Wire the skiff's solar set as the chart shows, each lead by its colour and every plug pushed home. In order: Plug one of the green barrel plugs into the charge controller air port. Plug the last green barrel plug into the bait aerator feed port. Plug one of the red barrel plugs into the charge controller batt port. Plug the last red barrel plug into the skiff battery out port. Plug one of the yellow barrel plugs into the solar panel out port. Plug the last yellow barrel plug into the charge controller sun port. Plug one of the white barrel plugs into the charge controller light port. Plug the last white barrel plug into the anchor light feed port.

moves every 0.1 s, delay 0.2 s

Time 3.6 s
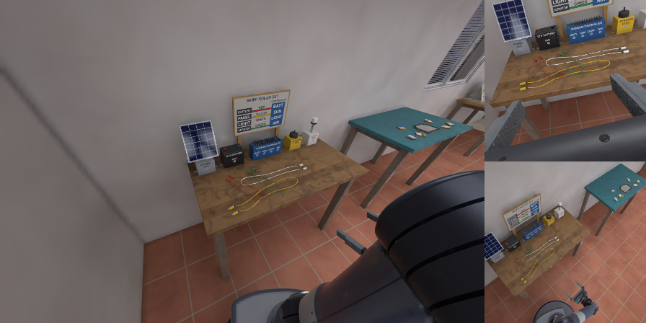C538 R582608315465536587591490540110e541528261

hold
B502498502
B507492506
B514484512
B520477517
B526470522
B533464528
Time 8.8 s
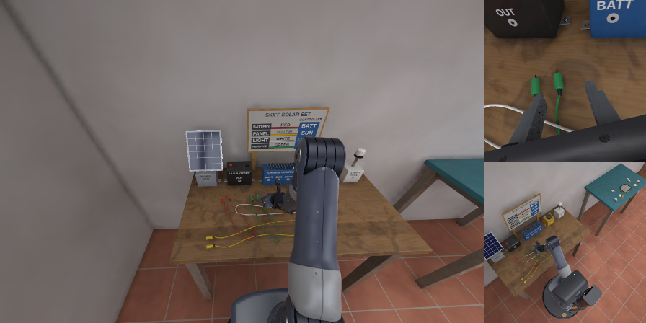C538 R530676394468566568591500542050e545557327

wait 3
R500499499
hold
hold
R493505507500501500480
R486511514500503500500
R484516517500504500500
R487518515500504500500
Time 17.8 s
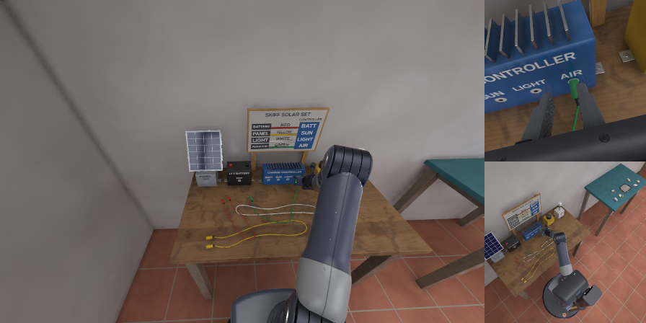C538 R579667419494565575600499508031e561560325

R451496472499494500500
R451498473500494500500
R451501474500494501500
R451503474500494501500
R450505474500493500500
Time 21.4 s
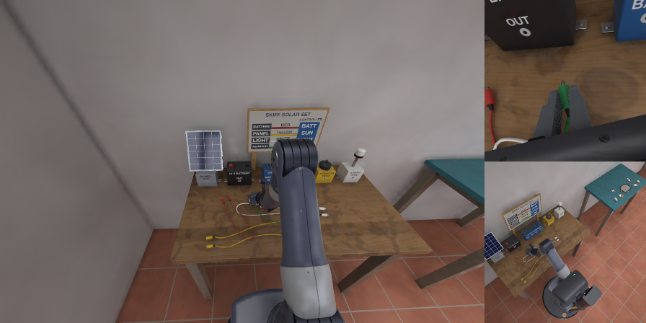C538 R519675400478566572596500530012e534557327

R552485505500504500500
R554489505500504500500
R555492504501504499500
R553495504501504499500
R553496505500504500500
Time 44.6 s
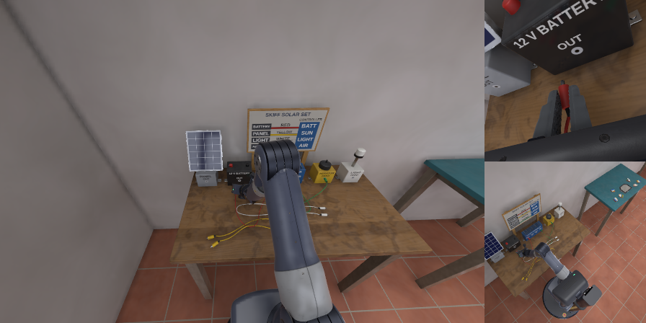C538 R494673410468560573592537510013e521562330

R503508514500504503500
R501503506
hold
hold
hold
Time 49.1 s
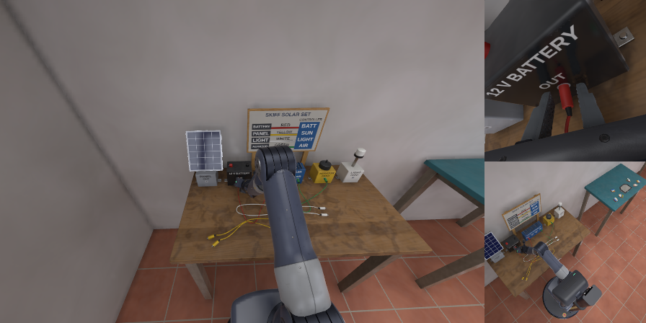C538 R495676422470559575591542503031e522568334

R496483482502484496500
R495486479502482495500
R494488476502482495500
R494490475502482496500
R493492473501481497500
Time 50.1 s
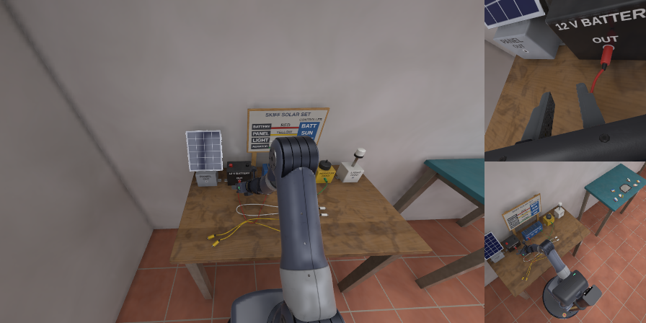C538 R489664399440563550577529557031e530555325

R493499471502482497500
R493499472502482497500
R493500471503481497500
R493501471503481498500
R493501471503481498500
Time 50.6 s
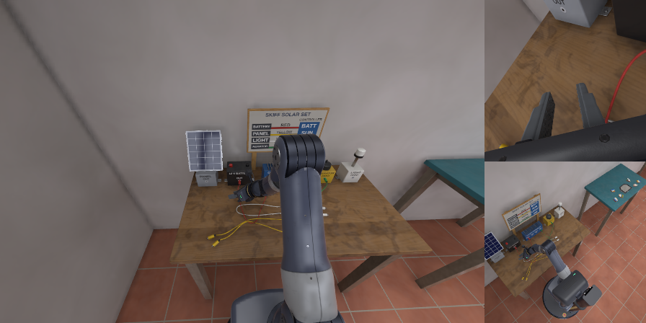C538 R485664384430565530554522581031e531553323

R493501472503482498500
R493502472503482499500
R493503472503482499500
R493504472504481499500
R493504473504481500500
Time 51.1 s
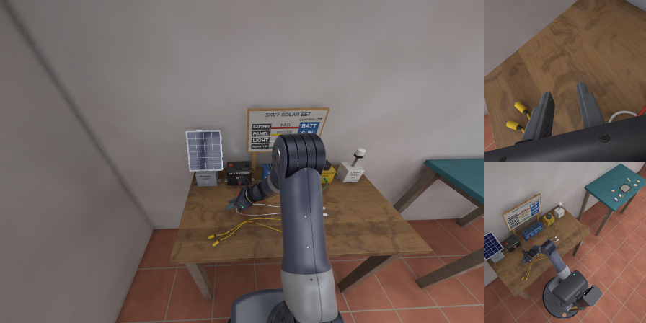C538 R481665369426567508524514596031e529552322

R494505474504482500500
R494507475504482500500
R494508476504482500500
R494509478504482500500
R494512481504482501500
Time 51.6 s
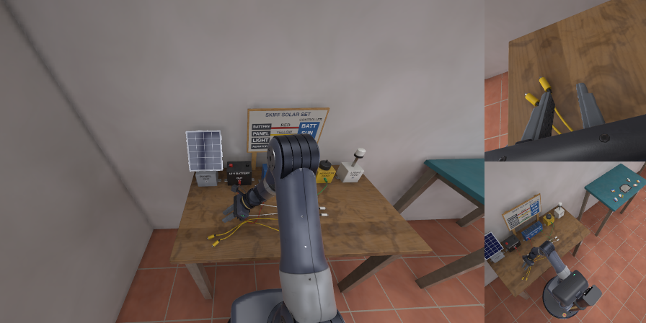C538 R477669355427567488489507599031e526554323

R494516485503485501500
R495518489502488501500
R497512493501493500500
hold
hold
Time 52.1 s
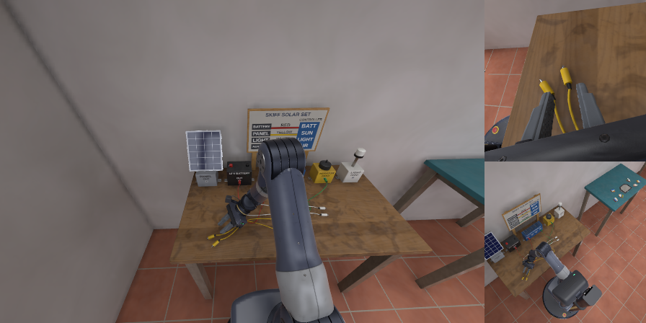C538 R474677346432568471462501592031e521560328

hold
R490504497501500500500
R479509494501499500500
R477514493
R481517494500499500500
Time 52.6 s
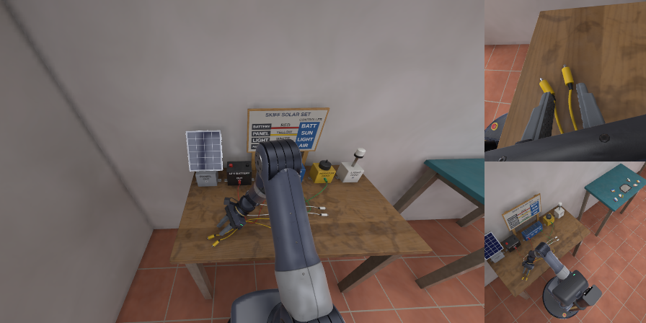C538 R470678345433568471461500592031e518561328

R487516495501499501500
R492512497
R497506498500500500500
hold
hold
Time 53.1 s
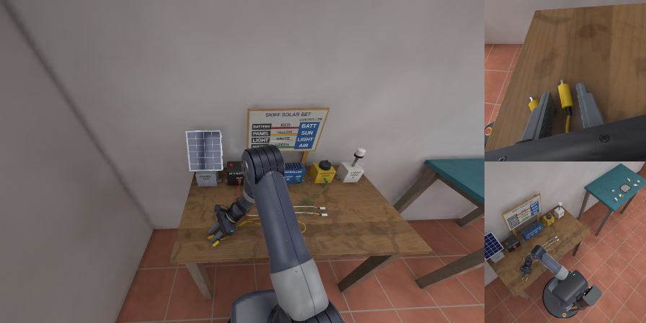C538 R462686343433568471459499591031e512567331

R500500499500500500470
hold
hold
hold
hold
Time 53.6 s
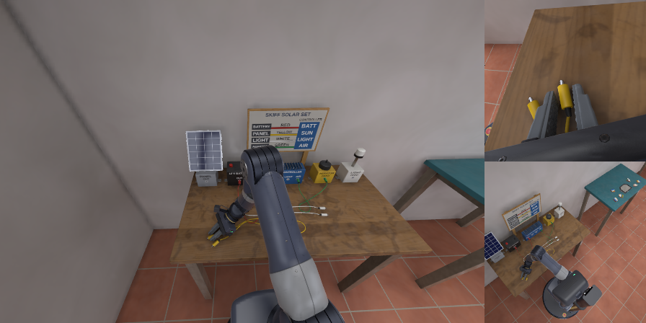C538 R462686343433568470459500591014e512567331

hold
R500495500501502500500
R500485501501506500500
R499477503500510500500
R499476506499515500500
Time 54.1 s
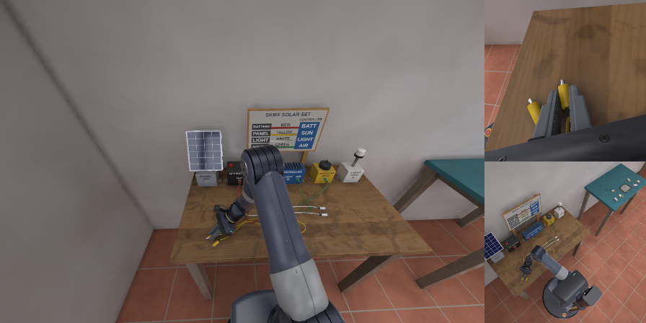C538 R462683343432568474463499593013e513564329

R497478510500517501500
R495479514500518501500
R494482518500518500500
R494485521500519500500
R493487523500519500500
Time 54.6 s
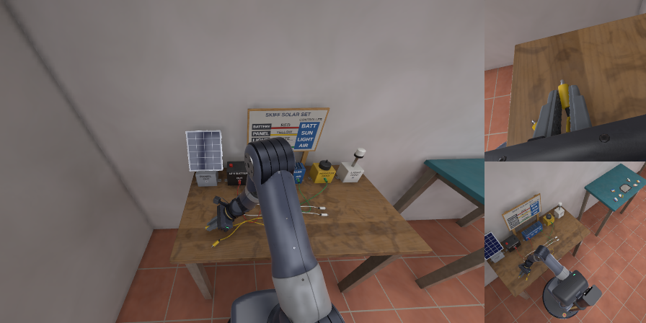C538 R460672350427568495494500600013e515554321

R492489525500519500500
R492492526500518499500
R492494528500518499500
R492495528499519499500
R492496528498519498500
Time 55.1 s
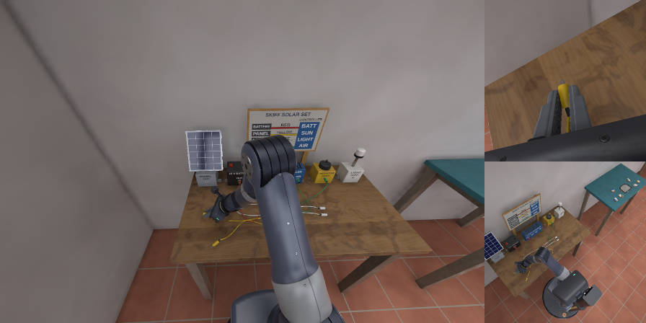C538 R455667364430569520528501596013e512551316

R492497528499519498500
R493498528499518498500
R493499528499518499500
R493500527499519499500
R494501526499519498500
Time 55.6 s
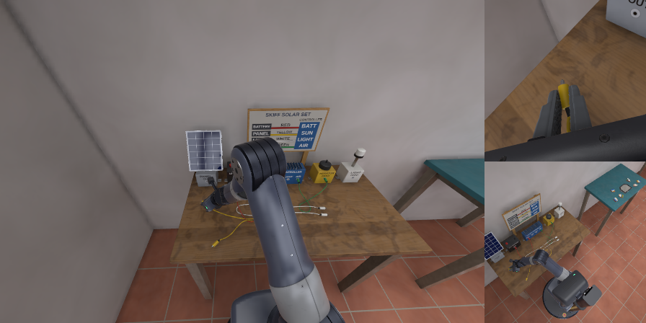C538 R451666380443572540560502580013e506553315

R495501526500518498500
R495502526501518499500
R495502525502519499500
R496503525503519500500
R496503524503518500500
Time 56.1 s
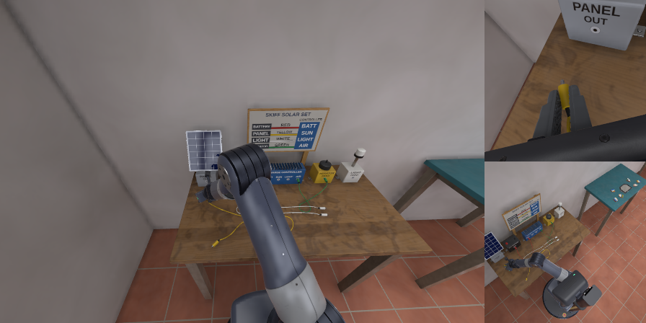C538 R447668394463573557584500554013e499558317

R497503524504518501500
R498505522504518501500
R500506521503518501500
R500508520502518501500
R500510518502516501500
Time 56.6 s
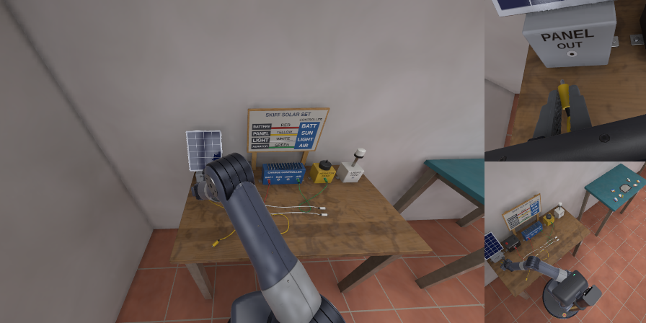C538 R446671407484569571597500523013e491568320

R501512516501512500500
R501509512500508500500
R501504505
hold
hold
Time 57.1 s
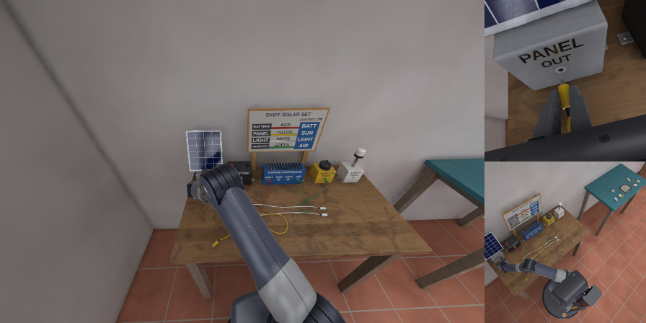C538 R446677415498568573600500503013e486578324

hold
R501498500
R502498502
R502498504
R501498504
R501498504
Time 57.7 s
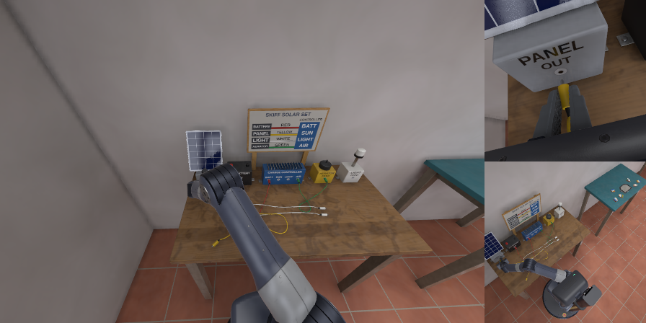C538 R446676416498568573600500503013e486578324

R501499504
R501499505
R501498505501500500500
R501498505
R501498506
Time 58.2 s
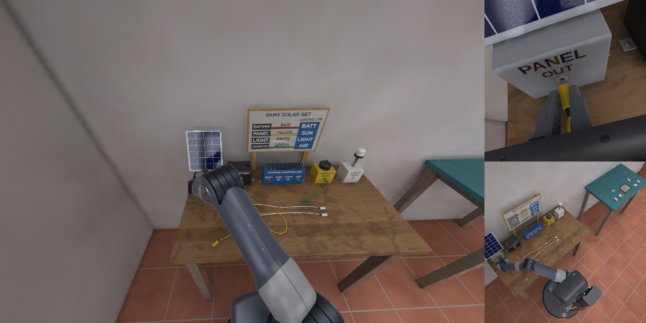C538 R446676418498568573600500503013e486579325

R501498507
R501498508
R500498509
R500498511
R501498511
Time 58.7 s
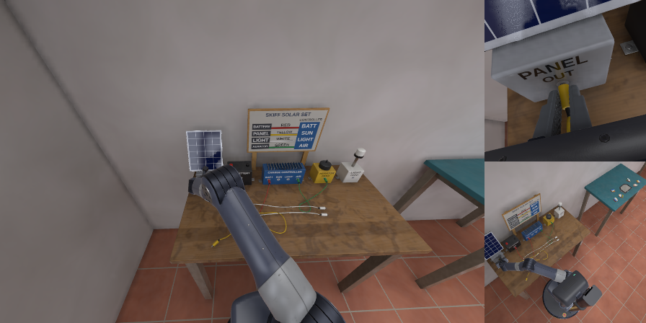C538 R446676421498569573600499503013e486581327

R501499500500500500500
R501499500501500501500
hold
hold
hold
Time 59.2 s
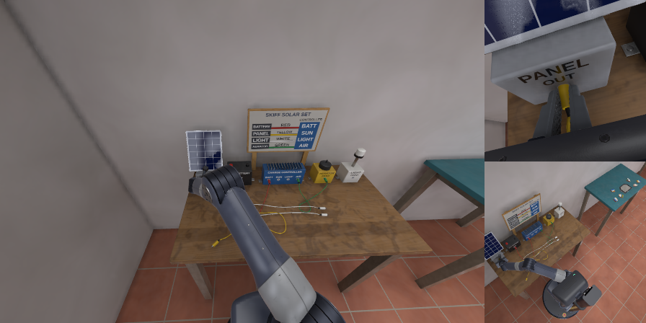C538 R446676421497568573600500504013e487581326

hold
R501498500501500500500
R501498498
hold
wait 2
R502498498500500500518
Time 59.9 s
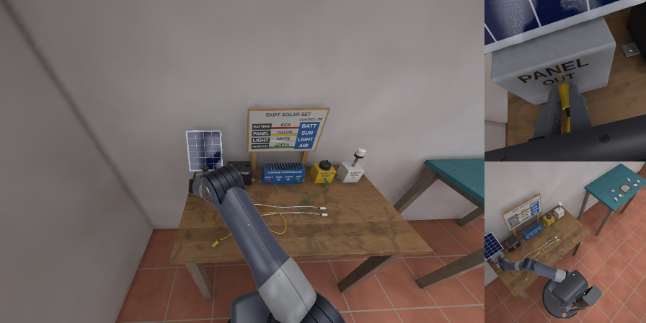C538 R446676420497568573600500504013e487581326

hold
hold
hold
R500498498
R500490494501497500500
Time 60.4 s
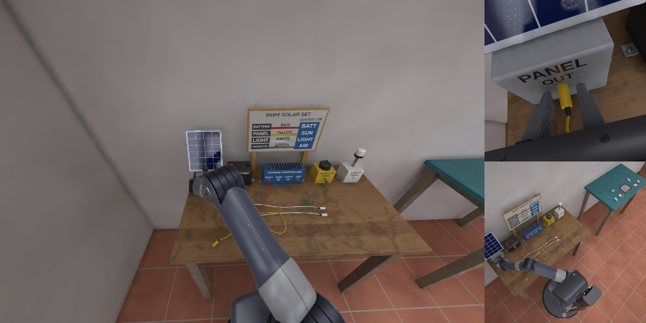C538 R446676420497568573600500504031e487580326

R501483490502492500500
R502481487501487500500
R503484485500484500500
R504487483500482499500
R506490482499481499500
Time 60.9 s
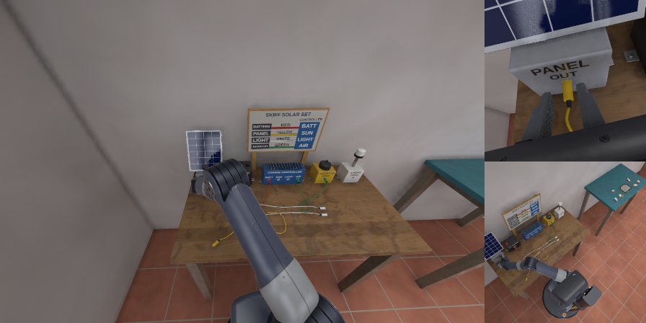C538 R446669415485567573598500521031e491571323

R507492480498481499500
R508493478498482500500
R509494476498482501500
R510495475498481502500
R511496475500481502500
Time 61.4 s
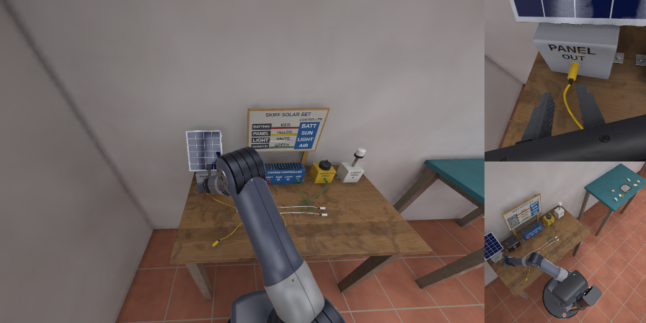C538 R449665404461569561584500554031e501560320

R511497475501482501500
R511498476501482500500
R511499476500481500500
R511499476500481500500
R512499475501481500500
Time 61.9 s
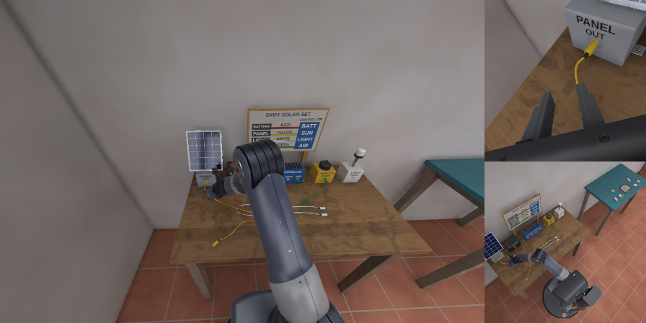C538 R455664392442568544561500579031e510555320

R512500475501481500500
R512501475500481500500
R513501474500481500500
R513501474500481500500
R513501475500481500500
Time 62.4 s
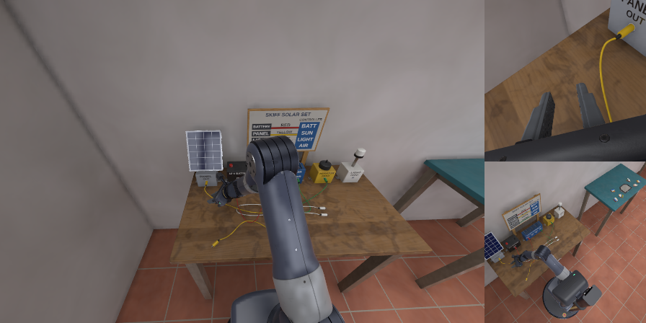C538 R461664378430568522529499596031e517553320

R513501475499482500500
R513502475499482500500
R512503476500481500500
R513503476500481500500
R513504476499481500500
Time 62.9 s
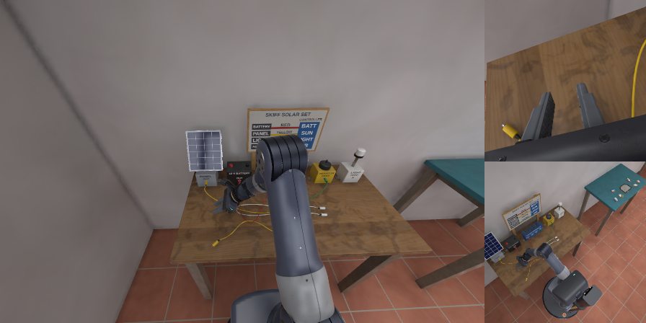C538 R468665365427568496494499600031e522554322

R512505476499481499500
R512505477500482499500
R511506478500481500500
R510507479499481500500
R509509480500481500500
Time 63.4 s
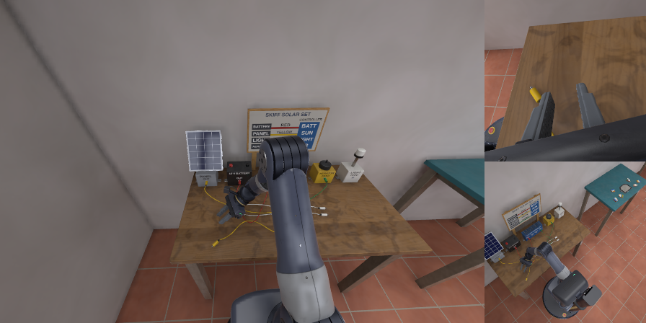C538 R474668352433569471459499591031e523556325

R508511481500482500500
R504515484500484500500
R501517488500488500500
R500511493500493500500
R501504497
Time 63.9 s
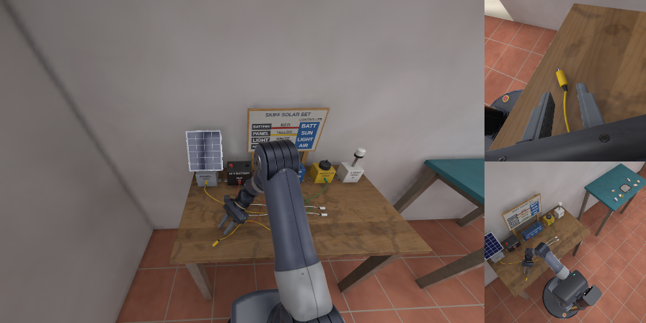C538 R477676343445568452434500575031e520562330

hold
hold
R493504493500499500500
R485510486500498500500
R483515483500498500500
R486516485501497500500
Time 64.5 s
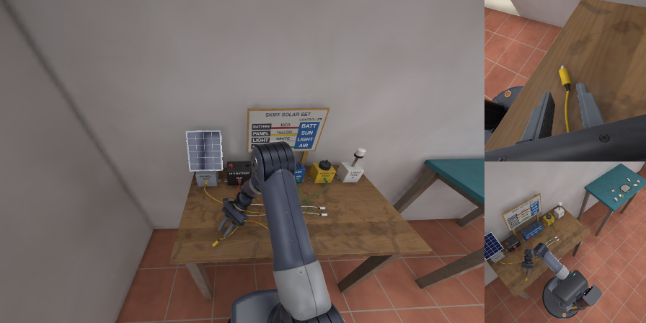C538 R474678341447568450431500573031e516564330

R490515490
R494512494
R498506497
hold
hold
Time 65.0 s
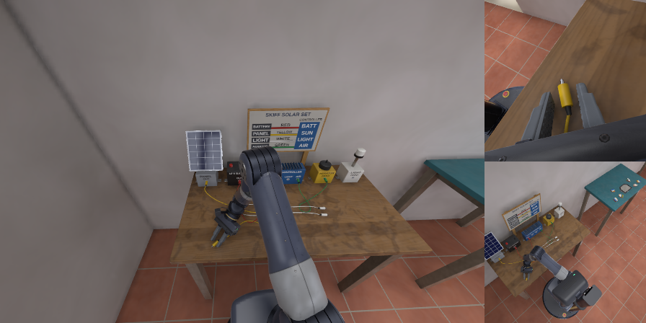C538 R468686335449569448429500570031e511568332

R501500499500500500469
hold
hold
hold
hold
hold
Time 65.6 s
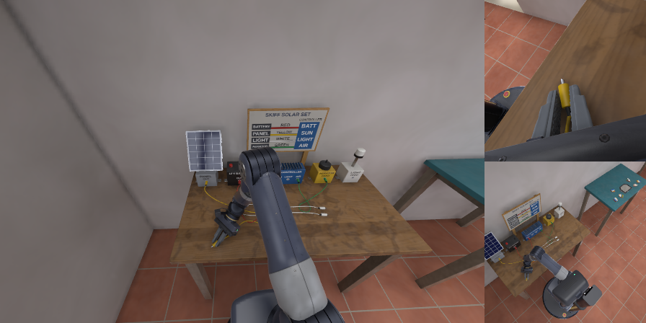C538 R469686335449569448429500570013e511568332

R500494501500502500500
R501482502501505500500
R505474504500510500500
R509474508499514500500
R513477512499517500500
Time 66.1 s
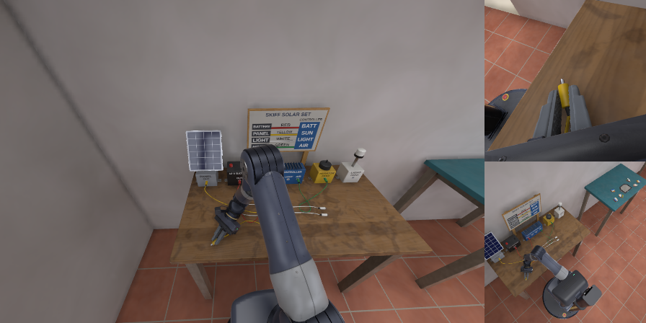C538 R469680336445569453435500576013e514563329

R516481515500518500500
R519485517500518500500
R522488519500518500500
R523490521500518500500
R524492522500518500500
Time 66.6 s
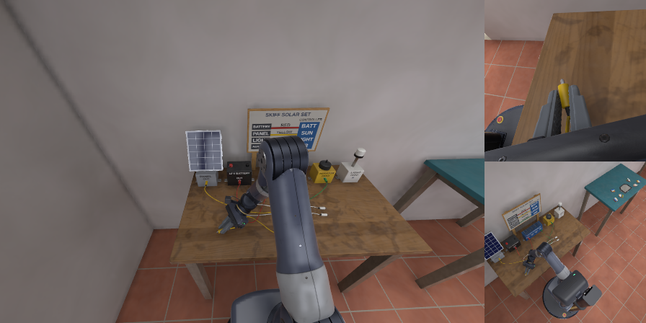C538 R478670345433569473463501593013e525554323

R526493522501519500500
R527495523501519500500
R527496523500518500500
R528496523500518499500
R528496524500518499500
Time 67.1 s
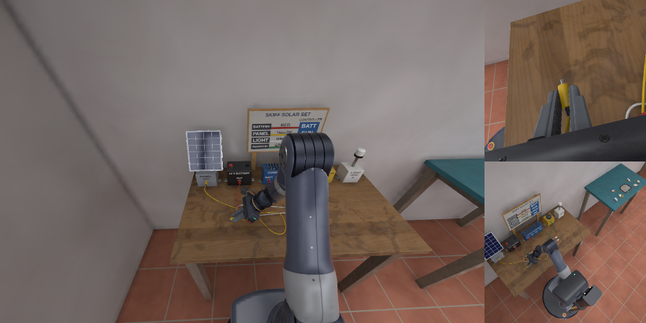C538 R492667358427569498497500600013e535551321

R528497524500518500500
R529498524500519500500
R530499524501519500500
R530499524501519500500
R529500525500518500500
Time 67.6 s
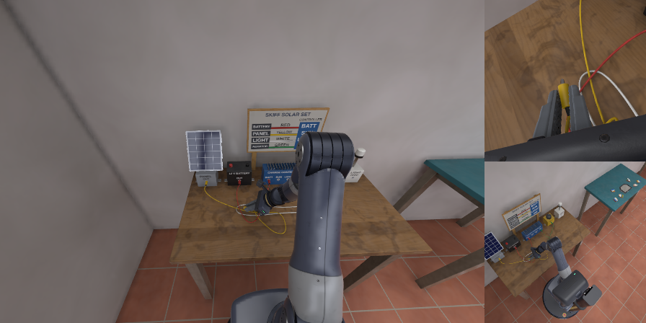C538 R508666372431569523532500595013e544550319

R529500525500518500500
R529500524501519499500
R530500524501519499500
R530501524501518500500
R529502523500519500500
